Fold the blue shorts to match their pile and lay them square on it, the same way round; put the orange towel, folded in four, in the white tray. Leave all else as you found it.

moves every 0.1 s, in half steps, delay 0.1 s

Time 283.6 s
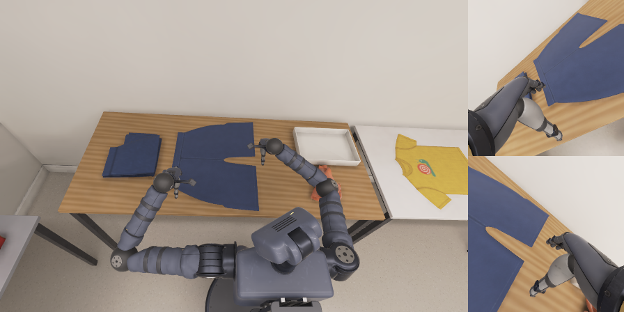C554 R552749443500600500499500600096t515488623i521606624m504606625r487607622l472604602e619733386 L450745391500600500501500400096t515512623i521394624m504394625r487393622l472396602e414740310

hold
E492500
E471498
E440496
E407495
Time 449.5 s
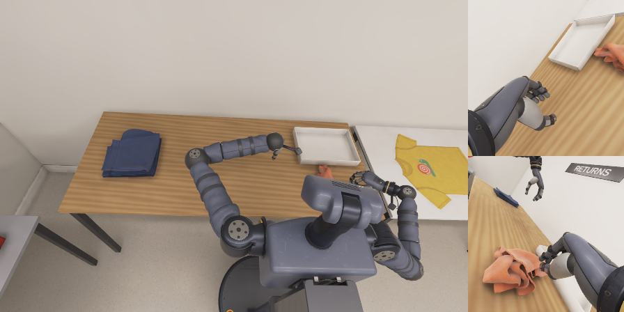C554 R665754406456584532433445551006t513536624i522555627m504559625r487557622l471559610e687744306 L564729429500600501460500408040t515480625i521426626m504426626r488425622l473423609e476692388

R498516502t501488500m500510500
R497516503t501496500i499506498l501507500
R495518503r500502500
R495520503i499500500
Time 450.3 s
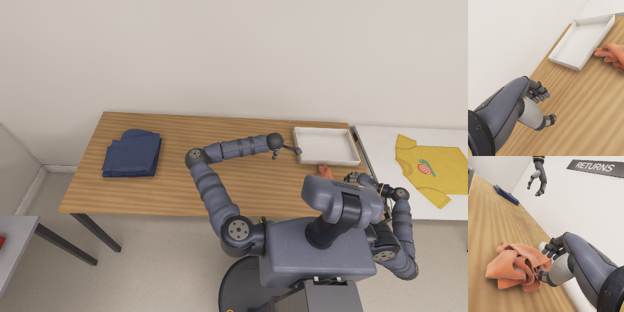C554 R663762407456584533434445551035t515521624i521572626m504571625r487572622l473574610e684747307 L564729429500600500460500408040t515480625i521426626m504426626r488425622l473423609e476692388

R492518508
R491518506500500498500
R491516506
R491514506
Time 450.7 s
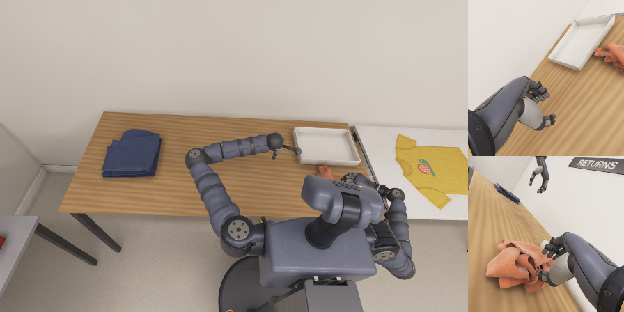C554 R661766409457584532433446551035t515522624i521572626m504571625r487572622l473574610e683749308 L564729429500600500460500408040t515480625i521426626m504426626r488425622l473423609e476692388

R492514508
R492512508
R491510506
R489510507
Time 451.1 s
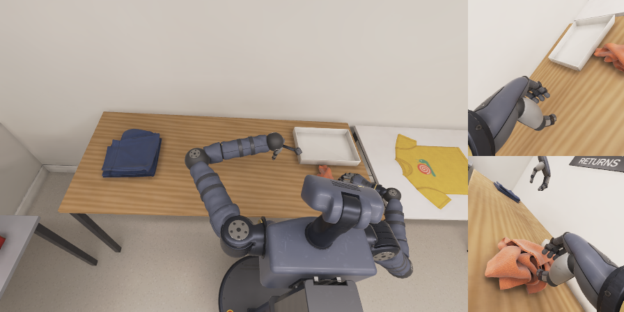C554 R660769411457584532433446551035t515522624i521572626m504571625r487572622l473574610e682750309 L564729429500600501460500408040t515480625i521426626m504426626r488425622l473423609e476692388

R489508507
R491506506
R495504505
hold
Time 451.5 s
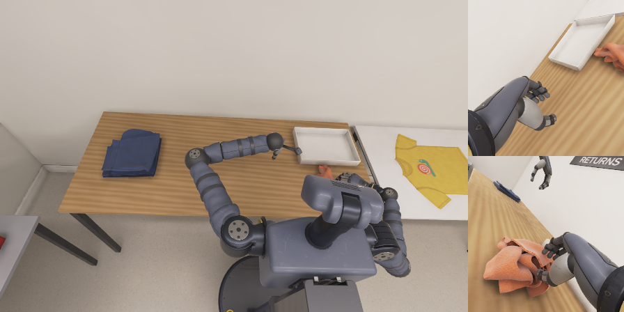C554 R657771412457584532433446551035t515522624i521572626m504571625r487572622l473574610e681751310 L564729429500600501460500408040t515480625i521426626m504426626r488425622l473423609e476692388

hold
R500500498
hold
Rt500504501i500494500m500495500r500494500l500496500
hold
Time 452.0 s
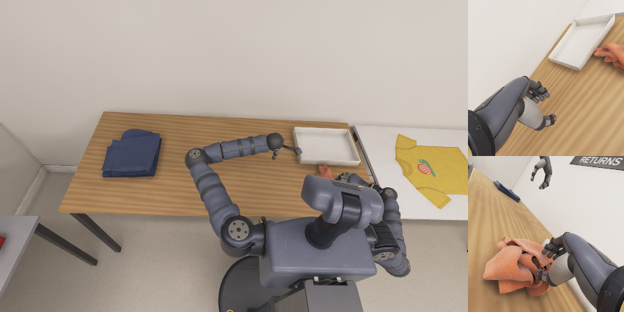C554 R657771412457584533433446551035t515522624i521572626m504571625r487572622l473574610e681751310 L564729429500600501460500408040t515480625i521426626m504426626r488425622l473423609e476692388

Rt500505500i500494500m500495500r500494500l500496500
Rt500506500i500493500m500494500r500494500l500495500
Rt500506500i500494500m500495500r500494500l500495500
Rt500505500i500493500m500494500r500494500l500494500
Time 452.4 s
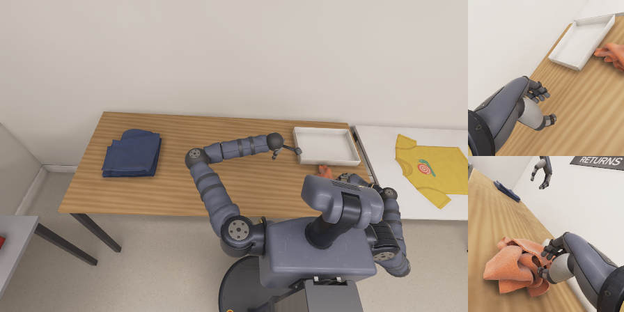C554 R657771412457584533433446551022t515527625i521564626m504565626r487564622l473569610e681751310 L564729429500600500460500408040t515480625i521426626m504426626r488425622l473423609e476692388

Rt500506500i500493500m500494500r500494500l500494500
Rt500506500i500493500m500494500r500494500l500494500
Rt500506500i499493500m500494500r500494500l500494500
Rt500506500i499493499m500494500r500494500l500494500
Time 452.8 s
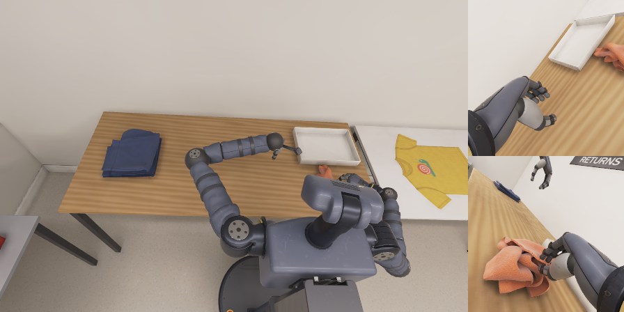C554 R657771412457584533433446551007t515534625i522556626m504557626r487556622l472561610e681751310 L564729429500600501460500408040t515480625i521426626m504426626r488425622l473423609e476692388

Rt500507499i500493498m500494499r500494500l500494500
Rt500509499m500493499r500494499l500494499
Rt501508497m501497498l500493499
Rt502524491i498487495m501493496
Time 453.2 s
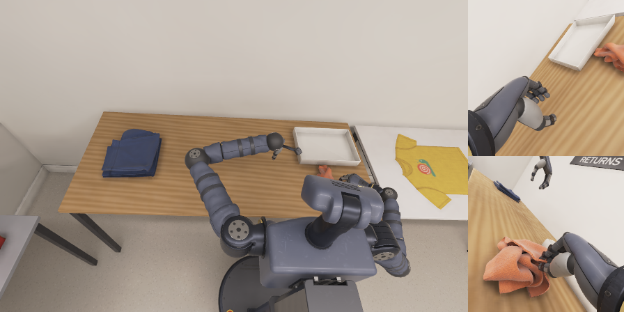C554 R657771412457584533433446551002t515536626i522552626m503552627r487549622l472554609e681751310 L564729429500600501460500408040t515480625i521426626m504426626r488425622l473423609e476692388

Rt504537482i497479491m502489494
Rt506544476i496475488m501487493
Ri497476488
hold
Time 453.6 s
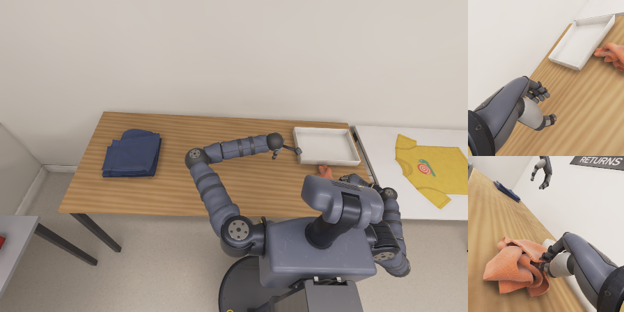C554 R657771412457584533433446551000t515537626i521550626m504553626r487547621l472549609e681751310 L564729429500600501460500408040t515480625i521426626m504426626r488425622l473423609e476692388

hold
Rm503490495
Rt506537479i496474487
hold
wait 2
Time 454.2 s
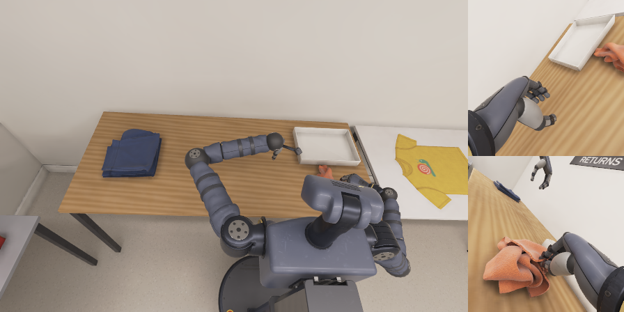C554 R657771412457584533433446551000t514544624i522553627m503544623r487547621l472549609e681751310 L564729429500600501460500408040t515480625i521426626m504426626r488425622l473423609e476692388

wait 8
R498494500
R498486498
R498480498
R497478497
R498476498
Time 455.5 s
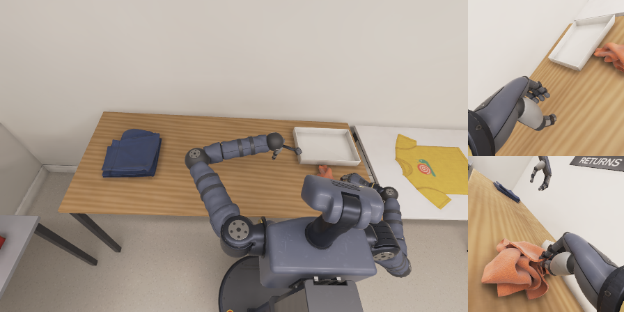C554 R657769412457584533433446551000t514545624i522553627m503544623r487547621l472549609e681751310 L564729429500600500460500408040t515480625i521426626m504426626r488425622l473423609e476692388

R496474499
R496474499
R495478497
R497480497
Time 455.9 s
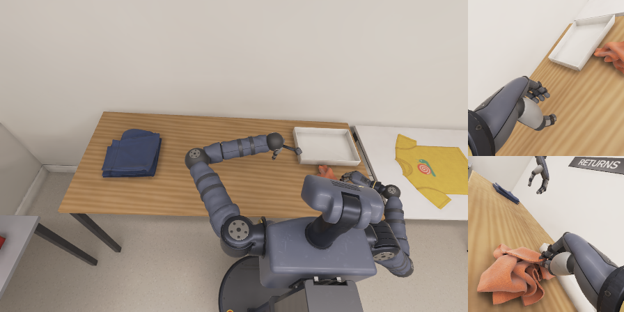C554 R656764411457584533433446551000t514545624i522553627m503544623r487547621l472549609e683749310 L564729429500600500460500408040t515480625i521426626m504426626r488425622l473423609e476692388

R500484498
R500490498
hold
hold
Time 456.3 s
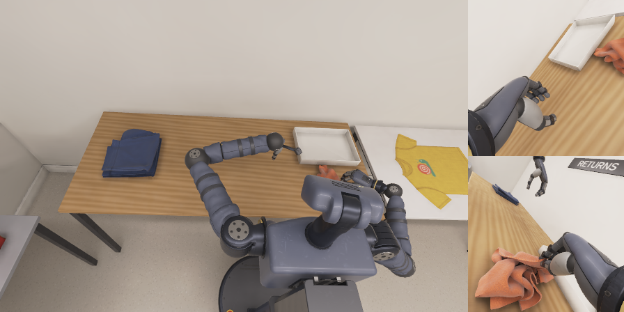C554 R656760411457584533433446551000t514545624i522553627m503544623r487547621l472549609e684748310 L564729429500600501460500408040t515480625i521426626m504426626r488425622l473423609e476692388

hold
R498486502 L491500498
R497470503500502502500 L481502496502500500500
R494462501 L476502493504502499500
R492462502500502500500 L476502493503502497500
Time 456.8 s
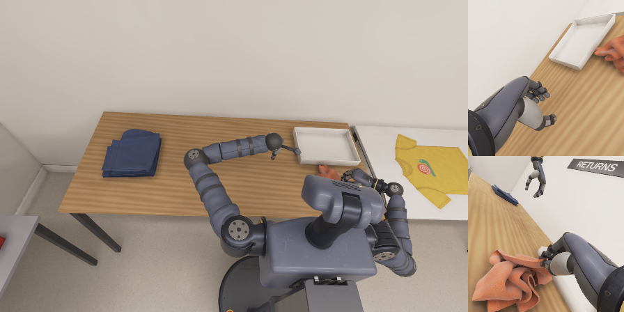C554 R656757411457584533434446552000t514545624i522553627m503544623r487547621l472549609e684748310 L563729429500600501460501408040t515480625i521426626m504426626r488425622l473423609e474692387

R493462504e515484503 L476502493
R493462504500502500500 L476502493502502500500
R493462504 L474502495504502499500
R491458504502504502500 L472502494
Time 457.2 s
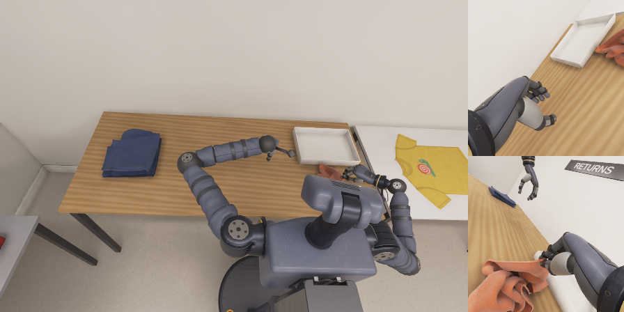C554 R654749412457584533434446553000t514545624i522553627m503544623r487547621l472549609e687745311 L557729427501600503459503409040t515480625i521426626m504426626r488425622l473423609e468693384

R488456503 L470502492502500498500
R486454503500502500500 L470502492503502497500
R487454505500502500500 L468502493
R487452505500504502500 L468502493504502499500
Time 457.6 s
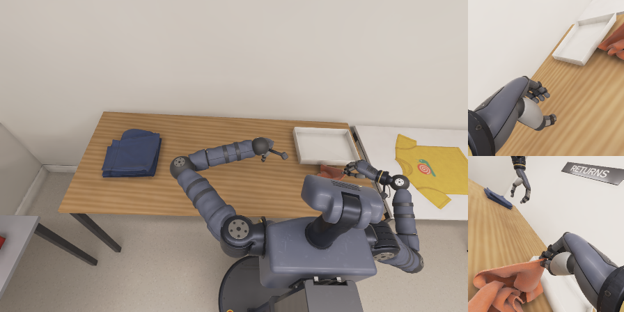C554 R652739413458584535436445554000t514545624i522553627m503544623r487547621l472549609e689742313 L551730426503600506458506409040t515480625i521426626m504426626r488425622l473423609e462694379

R485450505 L468502493504502499500
R483450506502504500500 L465502491503502497500
R483450506502504500500 L463504492503502497500
R481448506500504502500 L463504492503502497500
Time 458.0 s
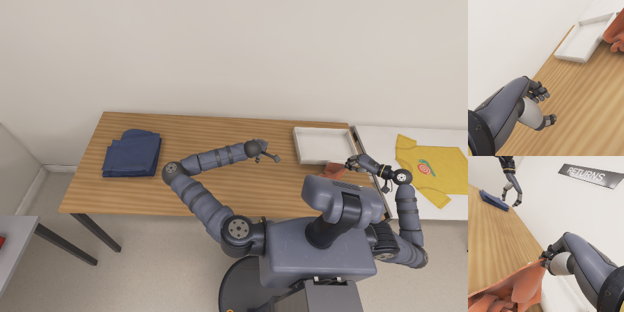C554 R648729414458583536437445555000t514545624i522553627m503544623r487547621l472549609e693738316 L544730424504600508457509410040t515480625i521426626m504426626r488425622l473423609e455695373

R479448505500504502500 L463504492504502499500
R477450505502506502500 L463504490504502499500
R477448507502506502500e518468518 L461502490503502497500
R475448508502504502500e519464520 L461502490503500497500
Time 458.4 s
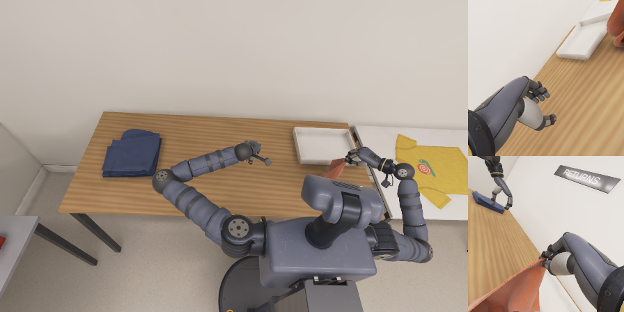C554 R645719415459583538439444557000t514545624i522553627m503544623r487547621l472549609e696733320 L537731423505599511456512411040t515480625i521426626m504426626r488425622l473423609e448696364

R471450507502504502500 L461502492505500497500
R471452508502506502500 L463504492505502497500
R471454507502506502500 L463504492504502499500
R471454507503506503500 L465502491504502499500
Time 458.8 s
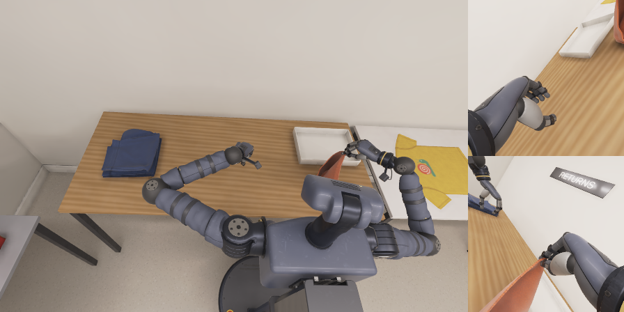C554 R638707417460582541442443558000t514545624i522553627m503544623r487547621l472549609e700725325 L528732421508599515455517412040t515480625i521426626m504426626r488425622l473423609e441696354

R471456507 L467502491503502497500
R471458508500504502500 L468504493
R469460509502506502500 L468504495504502499500
R469462507 L468504495504502499500
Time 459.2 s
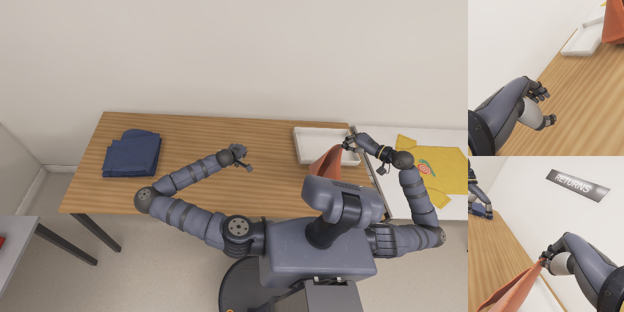C554 R632697419460581543445441560000t514545624i522553627m503545623r487547621l472549609e702718331 L521732419509598517454520413040t515480625i521426626m504426626r488425622l473423609e437695345

R471464507502504502500 L470502492
R471466507 L472502492503500497500
R473468506500504502500 L474502494503502497500
R473470506500504502500 L476502493
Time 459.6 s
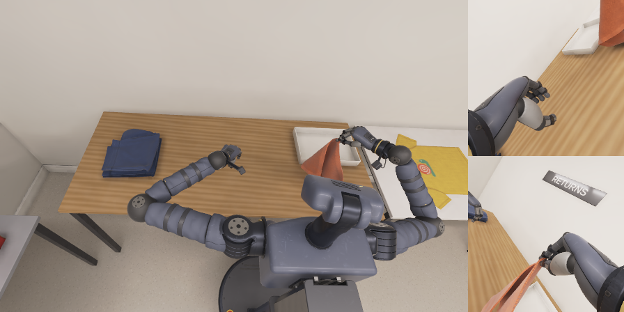C554 R625689421461580545448440561000t514545624i522553627m503545623r487547621l472549609e701714339 L514733418511597520454523414040t515480625i521426626m504426626r488425622l473423609e434693337

R473472506502504502500 L476502495502500500500
R475472506 L476502495504500499500
R475474506500502500500 L476502495
R477476505500504500500 L478502495502502498500
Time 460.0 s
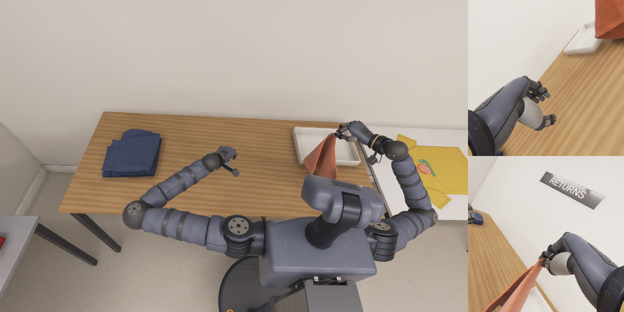C554 R619683422461579547450439561000t514545624i522553627m503545623r487547621l472549609e698713348 L509733417512597522453525415040t515480625i521426626m504426626r488425622l473423609e433692331

R484484503
L496500499
hold
hold
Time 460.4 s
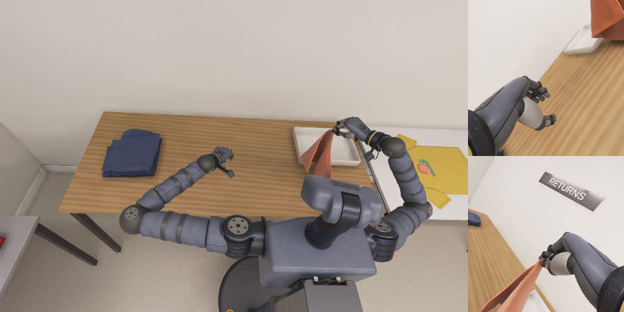C554 R616680423462579548451439562000t514545624i522553627m503545623r487547621l472549609e695711353 L506734416513597522453526416040t515480625i521426626m504426626r488425622l473423609e432691327

hold
hold
R500496500 L500496500
R500488500e500488500 L500488500e500486500
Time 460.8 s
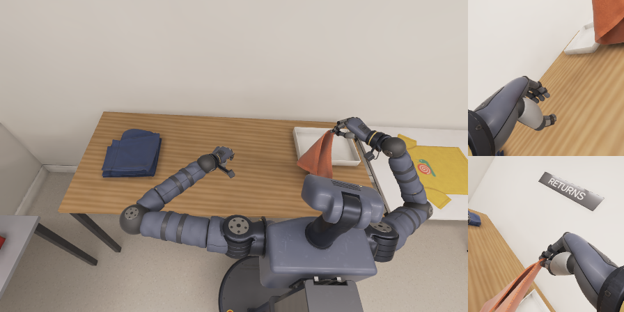C554 R616680423462579548451439562000t514545624i522553627m503545623r487547621l472549609e695711353 L506733416513597522453526416040t515480625i521426626m504426626r488425622l473423609e432691327

R500478500e502476500 L500478500e500474500
R500468498e502468498 L500468500e500466500
R502460498e500462500 L500460498e500462500
R500450500e499456504 L500452498e500458500
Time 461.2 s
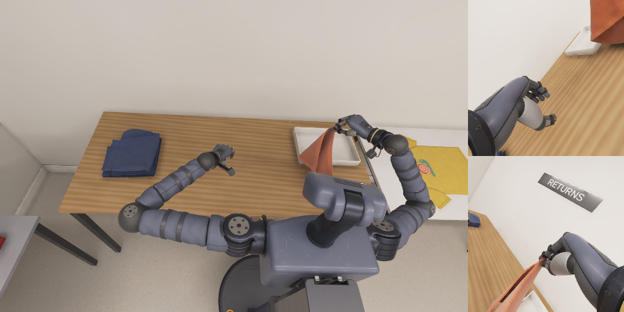C554 R616675423462579548451439562000t514545624i522553627m503545623r487547621l472549609e695707353 L506729416513597523453526416040t515480625i521426626m504426626r488425622l473423609e432687327

R500450500e497456507 L500450500e500460500
R500454500e498458502 L500456500e500460500
R500458500e500458500 L500458500e500458500
R500458500e500458500 L500458500e500458500
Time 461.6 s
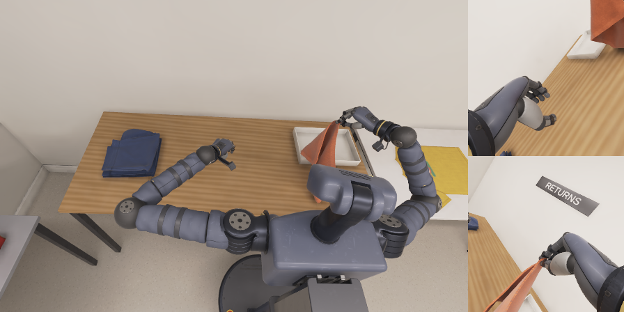C554 R616665423462579548451439562000t514545624i522553627m503545623r487547621l472549609e695697354 L506718416513597522453526416040t515480625i521426626m504426626r488425622l473423609e432678327

R500456498e500458500 L500458500e500458500
R500456498e500456500 L500458500e500456500
R500456500e500456500 L500456500e500456500
R500460500e502458498 L500458500e500458500
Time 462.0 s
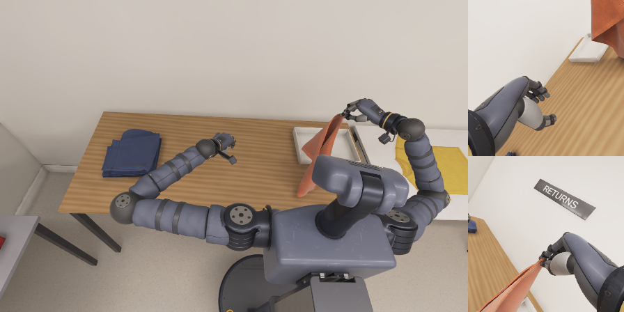C554 R616656423462579548451439562000t514545624i522553627m503545623r487547621l472549609e695688354 L506709416513597522453526416040t515480625i521426626m504426626r488425622l473423609e432668327

R500458500e500458500 L500460498e500458500
R500460500e500460498 L500460500e500458500
R500454498e500456500 L500454500e500456500
R500454498e500456500 L500454500e500456500
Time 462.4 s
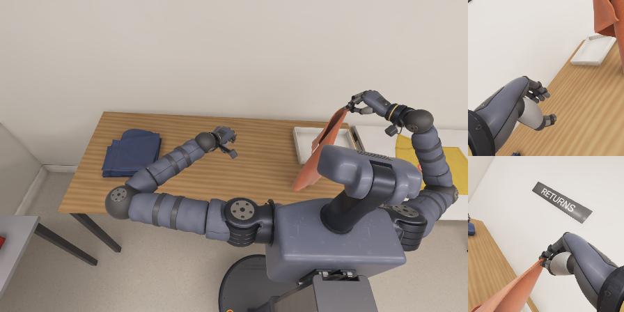C554 R616647423462579548451439562000t514545624i522553627m503545623r487547621l472549609e695679354 L506700416513597522453526416040t515480625i521426626m504426626r488425622l473423609e432659327

R500456500e500456500 L500458498e500456500
R500456500e500456500 L500458498e500456500
R500454500e500456500 L500454500e500456500
R500456500e502456498 L500456500e500456500
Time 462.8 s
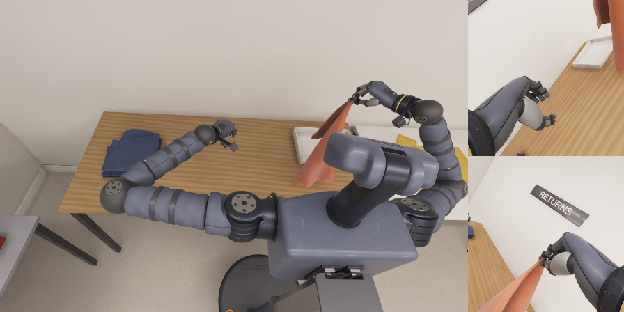C554 R616637423462579548451439562000t514545624i522553627m503545623r487547621l472549609e695669354 L506690416513597522453526416040t515480625i521426626m504426626r488425622l473423609e432649327

R500456500e502456498 L500456500e500454500
R500454498e500454500 L500454500e500454500
R500456498e502456498 L500456500e500456500
R500464500e503460493 L500466498e500456500
